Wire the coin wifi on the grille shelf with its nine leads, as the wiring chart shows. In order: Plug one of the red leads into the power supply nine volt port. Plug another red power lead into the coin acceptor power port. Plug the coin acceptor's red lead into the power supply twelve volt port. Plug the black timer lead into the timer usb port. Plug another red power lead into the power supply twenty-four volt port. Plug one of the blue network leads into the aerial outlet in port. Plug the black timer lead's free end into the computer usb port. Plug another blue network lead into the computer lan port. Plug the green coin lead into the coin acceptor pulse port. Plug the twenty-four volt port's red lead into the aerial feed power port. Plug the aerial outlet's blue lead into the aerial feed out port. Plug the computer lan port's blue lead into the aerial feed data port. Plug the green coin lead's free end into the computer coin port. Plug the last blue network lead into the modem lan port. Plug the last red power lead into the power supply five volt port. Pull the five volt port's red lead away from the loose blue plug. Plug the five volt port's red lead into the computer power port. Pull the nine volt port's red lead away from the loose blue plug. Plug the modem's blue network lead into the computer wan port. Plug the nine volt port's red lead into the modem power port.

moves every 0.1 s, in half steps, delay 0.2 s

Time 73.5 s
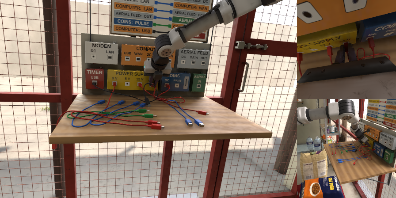C515 R507543467487574567598500518012e585455397

hold
R498500518510500502500
R498502518517500504500
R498502518518500505500
R498502518517500504500
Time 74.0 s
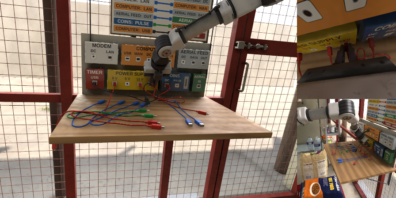C515 R507543467488572568598500518012e586455397

hold
hold
hold
R498500510
R500498500507498502500
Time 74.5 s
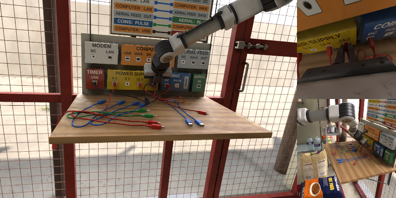C515 R507544467487566574598500518012e587458397

hold
R500498500
hold
hold
hold
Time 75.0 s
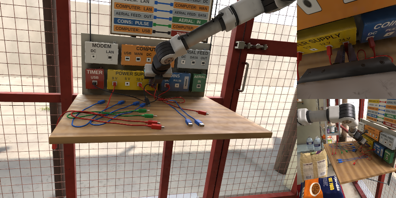C515 R507544467486564575598500519012e588459397

R501500501
hold
hold
R500500500500500500513
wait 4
R500500500
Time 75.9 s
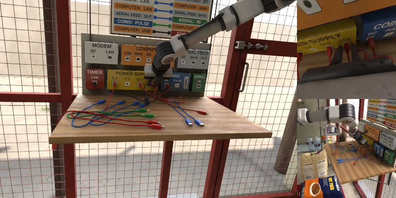C515 R507544467486564575598500519025e588459396

R500502500494500500500
R501504499486500496500
R500502497485500498500
hold
R500500500497500500500
hold
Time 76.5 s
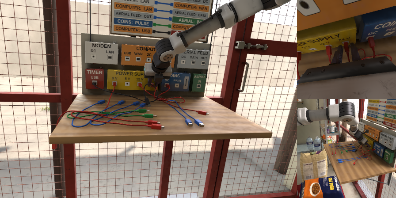C515 R507544467486570570598500519025e587457396

hold
R500500500500500500475
hold
hold
hold
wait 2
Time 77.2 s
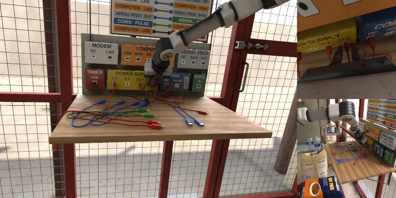C515 R507544467486571569598500519020e587456396

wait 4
R498500504
R497500508
R496500514
R496500517
R496500517503500500500
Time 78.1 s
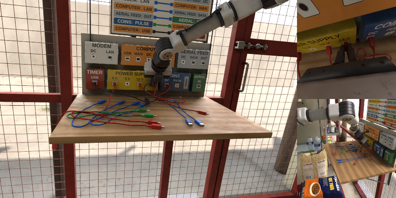C515 R507544467487571569598500518012e587456397

hold
hold
R498500507
R500498500
R501498499
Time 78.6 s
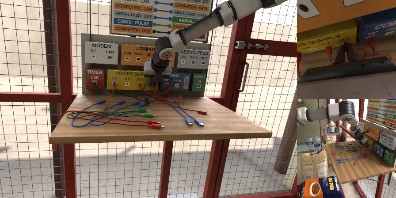C515 R507544467487572568598500518012e586456397

hold
R500498500
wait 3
R501498499
hold
hold
R501496499500500500532
hold
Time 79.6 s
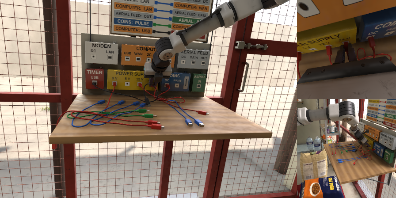C515 R507544467487571569598500519012e587456396

hold
R500500497
hold
hold
R500492494
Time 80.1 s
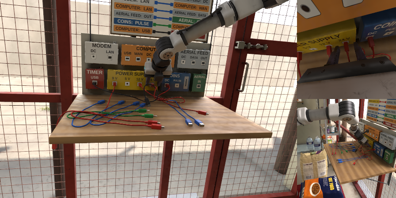C515 R507544467487571569598500519044e587456396

R504476483e503474494
R510464469504490502500
R515460451508470503500
R520472444512446505500
R523490442515428508500
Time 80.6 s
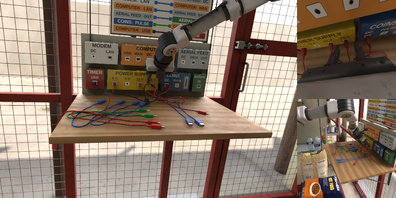C515 R508538462482569570597500524044e590452395

R521504440515418511500
R520510439512412511500
R523512439508410509500
R526512439504412507500
R526512439501412504500
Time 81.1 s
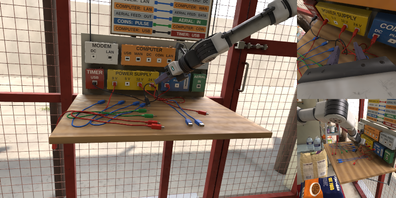C515 R515537446434559547558500581044e616452381

R527512440500410503500e487508512
R531512442500410500500
R534512442499410499500
R538512441500410497500
R541514441503412494500e441512542
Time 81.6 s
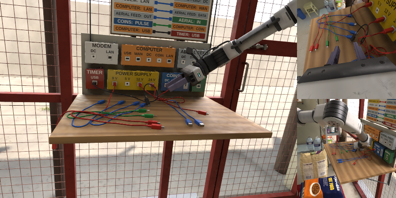C515 R523540429419556485481499598044e619455380

R546516440506412492500e444510537
R551516440509412489500e453510529
R554516443512416489500
R551514449516422491500
R543512458513436494500e483492508
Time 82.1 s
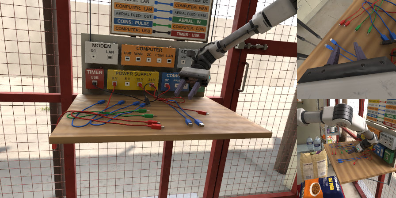C515 R535543413458563435416499554044e607459389

R531510472510454496500e499504501
R518506484506472497500
hold
hold
hold
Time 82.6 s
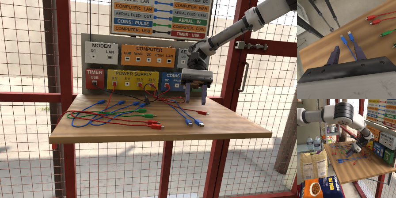C515 R544545405491571430401500513044e603458390

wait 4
R500502500
hold
hold
hold
R501510486501492501486
R502520469501484501500
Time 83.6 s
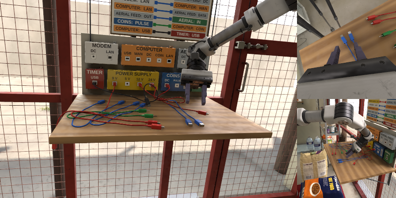C515 R544546405491570430401500513044e603458391

R505530452500476500500
R507536442500472500500
R505540452500478500500
R503540470500486500500
R502532487e504534502
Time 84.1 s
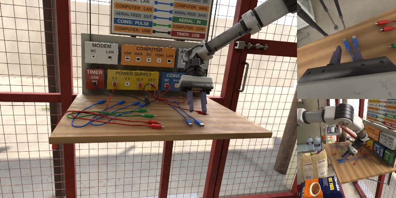C515 R545552396502571429400500497030e602459391

R500522497e511534498
R500512500
hold
hold
R500504503500500500470
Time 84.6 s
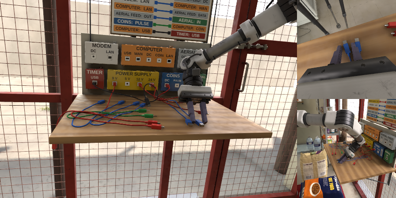C515 R545558392506570429400500491030e603466392

R498500504
R500500506
hold
R499500501
R499496499
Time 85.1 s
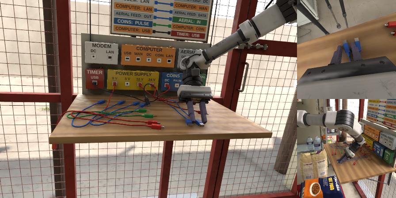C515 R546558393507570429400500491022e602466392

R499480501503500500500
R501456507506504500500
R503430519514518501500
R508412536527536500500
R511406554540552496500
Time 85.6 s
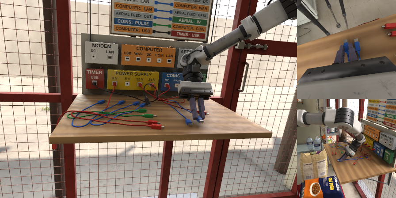C515 R545554393506572431400500492014e604462391

R515410570549566491500e573426423
R517420576546574485500e575462424
R523428576541578482500e558484439
R523440573532582479500e543502458
R525454569522586480500e527508476
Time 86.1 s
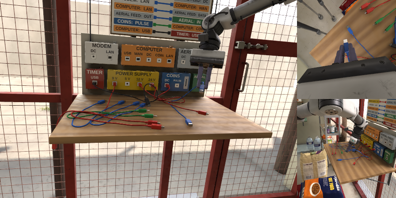C515 R549531408485592465409501541014e621442374

R524468565512588484500e513510491
R524478559506590489500e500494497
R523490555502592496500e499498501
R520498555501592501500e504514502
R518508556501590510500
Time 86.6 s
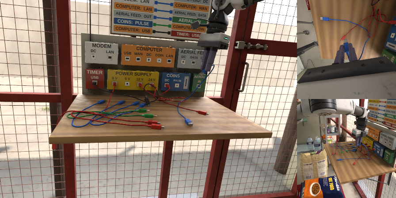C515 R555519426487599495467500594014e627442368

R520512560503590516500
R519518563509588522500
R519526566516584529500
R520532573527580533500
R523536576535576533500
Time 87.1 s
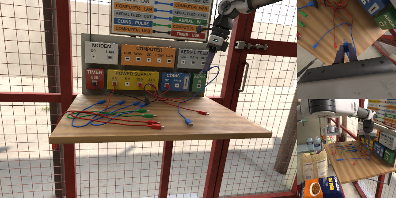C515 R560521442480597512549499587014e629445367

R519534566538562527500
R514530552537550520500e509520498
R512530546533544516500
R510542547530536513500
R509556546525530507500
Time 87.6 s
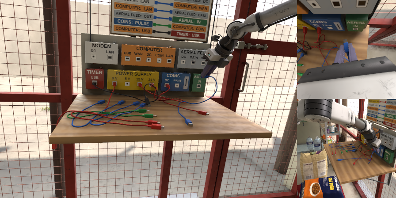C515 R566530461477581554592499540014e633449364

R505556536514518504500e498592513
R499546523
R497526508
R499510501501500499500
hold
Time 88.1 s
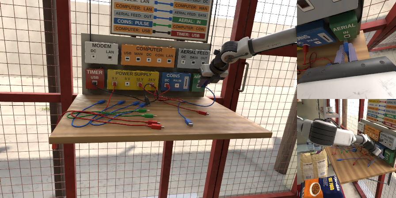C515 R568543471486568572598500519014e634472367

hold
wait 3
R506504503
R510506508
R508504506
R503502506
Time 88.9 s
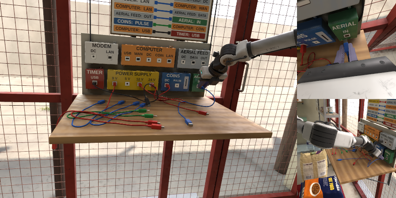C515 R568544472487568572598500519014e634474367

R499500511
R496500517
R496500522
R496500522
R496500514
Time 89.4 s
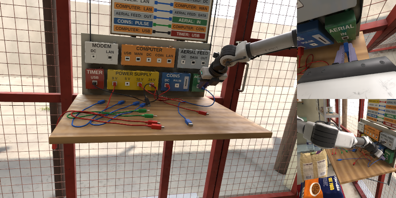C515 R569545475486568572598500519014e633474368

hold
R497500506
hold
R498500507
R497500511e497496508
R496500517
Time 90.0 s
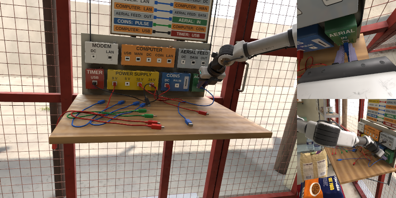C515 R568545477487569572598500519014e631473370

R495500521
R495500524
hold
R496500517504500502500
hold
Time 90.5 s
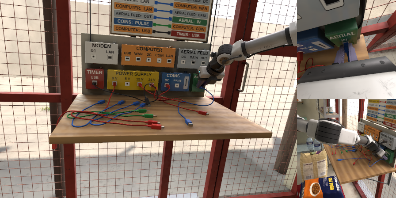C515 R568545479487569571598500518014e630472372

hold
R498500507
R499498499
hold
R499498499
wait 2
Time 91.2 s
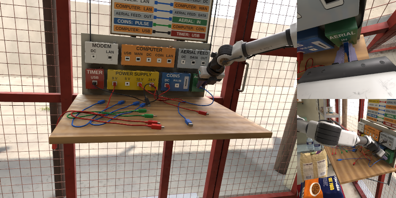C515 R568545478487568572598500518014e630473371

R499498499501498501530
hold
hold
R499498499500500500500
hold
hold
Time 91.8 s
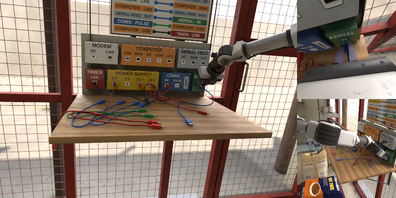C515 R568545478486568572598500518014e630473371

hold
hold
R503492492
R505480479
R506466465
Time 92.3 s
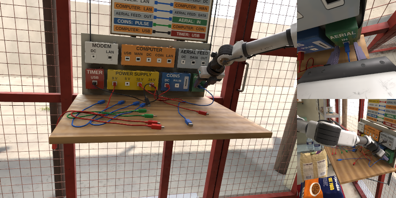C515 R568544478486568572598500519044e630473371

R508458455e526464469
R510452451e524456464
R507450448499496499500e523450463
R490468450489482491500
R467484460477462480500
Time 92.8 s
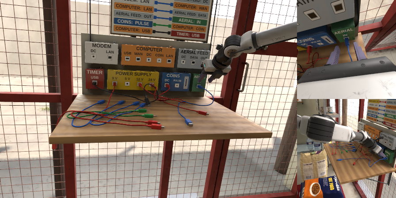C515 R570535469486568572598500518044e636466364

R449504468469446472500e434384543
R443508476469438463500e437434549
R440510479472434458500e448488553
R439512477477432456500
R442512477484430458500
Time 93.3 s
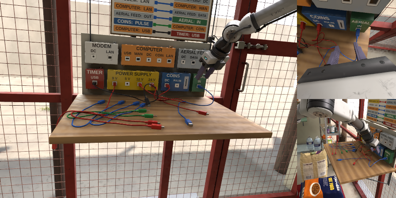C515 R561532458480584550584488554044e628444368

R444512480492428461500
R447510483498426464500
R447508483502424469500
R447506486503422473500
R447506486504420478500
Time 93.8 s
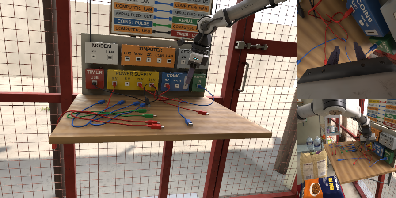C515 R545535452489596527525476594044e614444380

R448506487507420481500
R447508486508418485500
R444508486506416489500
R443508484502414490500
R439506483499412490500
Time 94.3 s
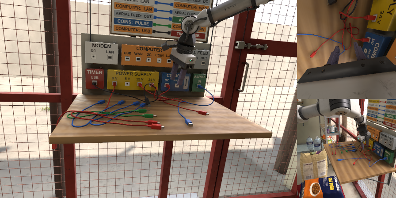C515 R531536448490597524450474583044e606446386

R436508480496412490500
R435510478491412490500
R435510475484412485500
R438512476483416481500
R440510479486422478500
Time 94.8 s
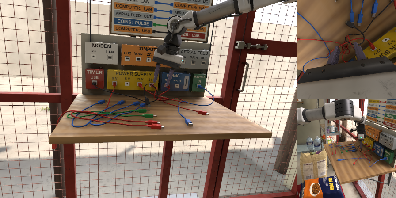C515 R514538443484598509403483519044e597454393

R451508482488434478500
R467506487492452483500
R479504492495472488500
R490500498497488494500
R497500500
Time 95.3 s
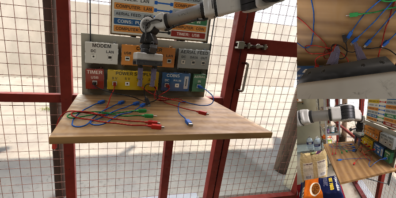C515 R500541438503599490410498457044e574460399

hold
hold
hold
R504514499501498501486
R511530498
R516548497500498500500
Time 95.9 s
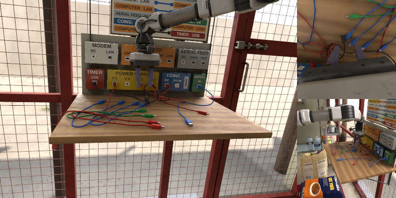C515 R499541438506599489412500452044e571461400

R517560495500496500500
R513556496
R507546499
R503532500
R501524499
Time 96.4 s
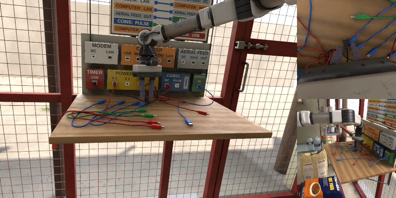C515 R502553437506599490413500450030e574467400

R500512500
hold
hold
hold
hold
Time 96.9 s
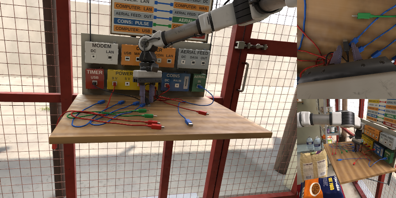C515 R502557437505599490413499450030e573469400

hold
R503504497
R504498496
R502496496
hold
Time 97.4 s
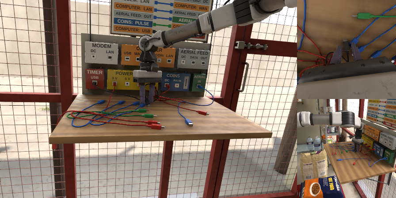C515 R503557437505599490413499450030e574469400

hold
hold
R501500501500500500470
hold
R500500500
hold
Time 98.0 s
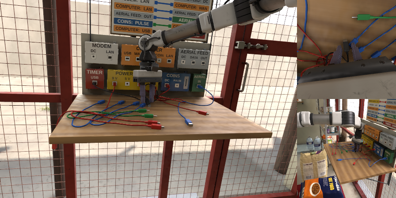C515 R503557436506599490413500450030e574469400

hold
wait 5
R500496500
R500480500500502500500
R497460500499506501500
R489440502495526512500
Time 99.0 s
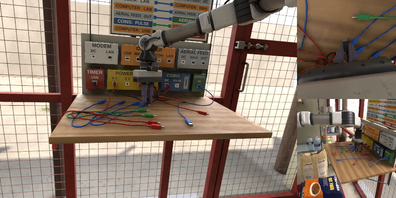C515 R503557436506599490413500450015e574469400

R479430503490546525500
R473440506491564535500
R468456507494574541500
R468466510498578540500
R471468513501580537500
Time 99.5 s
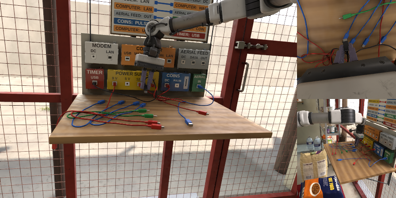C515 R499542437486598487403484480015e582464399

R472468514501582531500e545464481
R477470513502580526500e522446486
R481472512499576520500
R484474512496574517500
R485476511496574514500e479454498
